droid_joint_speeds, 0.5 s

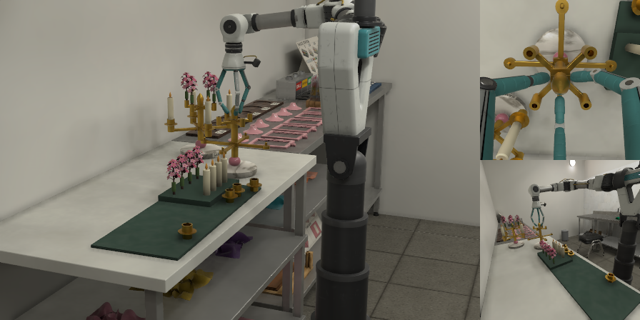R joints 106 69 -115 73 -82 82 118, 537 -509 220, -1 0 -100, 43 90 0, 35, tips 0 -23 199, 21 11 199, -20 11 199. Torso joints 487. Base. Camera -466 1800 728, 38 -89 -26, -92 -39 0

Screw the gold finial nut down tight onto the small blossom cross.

[-0.03, 0.01, 0.05, 0.01, -0.02, 0.01, -2.06, 0.80, 0.000, 0.000, 0.000, 0.001, 0.002, 0.001, -0.002, 0.002, 0.001, -0.001, 0.000, 0.000, 0.000]
